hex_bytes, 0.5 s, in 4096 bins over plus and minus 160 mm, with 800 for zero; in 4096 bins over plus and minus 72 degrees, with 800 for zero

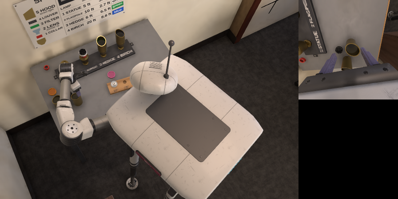R -349 1582 769, 1 100 0, 61 0 -79, 75. Base. Camera 1719, 4 91 41, 100 -5 0

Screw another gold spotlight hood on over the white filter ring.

7808838AA8047FA64650B800800800
